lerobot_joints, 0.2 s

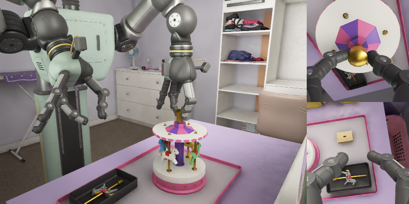R joints 132 48 -125 134 -61 -22 -102, 547 -210 243, 64 4 -77, 5 -100 -1, 26, tips 0 -23 145, 23 100 131, 0 21 147, -23 99 132. L joints 124 3 -130 83 -57 37 -31, 584 35 209, 1 1 -100, 94 -34 1, 21, tips 0 20 144, 23 -77 145, 0 -18 146, -23 -85 143. Torso joints 653. Camera 950 -429 373, -69 68 -23, 70 71 0
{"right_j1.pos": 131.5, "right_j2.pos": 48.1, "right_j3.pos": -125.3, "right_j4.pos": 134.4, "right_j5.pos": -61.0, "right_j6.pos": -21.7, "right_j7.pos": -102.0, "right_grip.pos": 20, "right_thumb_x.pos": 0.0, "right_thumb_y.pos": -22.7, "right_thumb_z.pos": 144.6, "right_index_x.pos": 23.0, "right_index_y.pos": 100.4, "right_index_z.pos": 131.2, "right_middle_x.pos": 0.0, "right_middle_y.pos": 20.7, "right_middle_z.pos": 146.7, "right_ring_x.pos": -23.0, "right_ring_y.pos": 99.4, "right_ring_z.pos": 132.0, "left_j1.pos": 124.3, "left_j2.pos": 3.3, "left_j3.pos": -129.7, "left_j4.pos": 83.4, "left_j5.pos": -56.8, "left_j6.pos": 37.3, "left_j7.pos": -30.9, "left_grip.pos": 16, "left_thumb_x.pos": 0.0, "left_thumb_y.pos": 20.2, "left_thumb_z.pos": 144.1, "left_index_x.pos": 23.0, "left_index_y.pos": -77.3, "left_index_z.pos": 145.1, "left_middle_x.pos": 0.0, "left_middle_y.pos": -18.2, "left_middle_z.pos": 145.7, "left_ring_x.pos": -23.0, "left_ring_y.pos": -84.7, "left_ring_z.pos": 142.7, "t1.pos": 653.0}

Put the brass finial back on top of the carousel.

{"right_j1.pos": 131.5, "right_j2.pos": 48.1, "right_j3.pos": -125.4, "right_j4.pos": 134.4, "right_j5.pos": -61.0, "right_j6.pos": -21.8, "right_j7.pos": -102.1, "right_grip.pos": 20, "right_thumb_x.pos": 0.0, "right_thumb_y.pos": -22.3, "right_thumb_z.pos": 144.6, "right_index_x.pos": 23.0, "right_index_y.pos": 103.0, "right_index_z.pos": 128.6, "right_middle_x.pos": 0.0, "right_middle_y.pos": 20.2, "right_middle_z.pos": 146.7, "right_ring_x.pos": -23.0, "right_ring_y.pos": 102.9, "right_ring_z.pos": 128.5, "left_j1.pos": 124.3, "left_j2.pos": 3.5, "left_j3.pos": -129.6, "left_j4.pos": 84.1, "left_j5.pos": -56.5, "left_j6.pos": 36.3, "left_j7.pos": -57.3, "left_grip.pos": 5, "left_thumb_x.pos": 0.0, "left_thumb_y.pos": -7.4, "left_thumb_z.pos": 130.3, "left_index_x.pos": 23.0, "left_index_y.pos": -78.1, "left_index_z.pos": 145.2, "left_middle_x.pos": 0.0, "left_middle_y.pos": 22.5, "left_middle_z.pos": 120.9, "left_ring_x.pos": -23.0, "left_ring_y.pos": -89.4, "left_ring_z.pos": 139.4, "t1.pos": 653.4}
